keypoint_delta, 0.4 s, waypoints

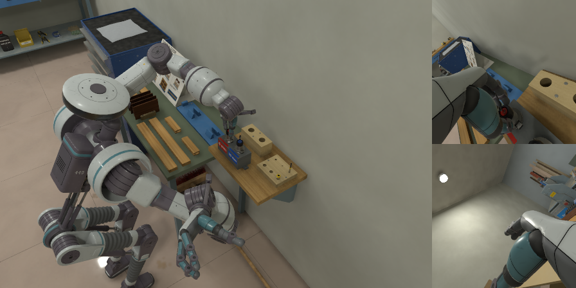R -6 767 406, 64 -16 -75, -77 -23 -60, 119, tips 21 -14 152, 30 130 154, 6 130 154. L 53 1077 1222, 1 100 -1, 20 -1 -98, 31, tips 22 -33 153, 34 -83 154, 9 -87 154. Camera 1217, -1 69 72, 100 1 0

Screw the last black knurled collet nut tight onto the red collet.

R500500500500500500500500500t500500500i500500500m500500500 L502501499499501525497500480t502482495i499509498m499509498
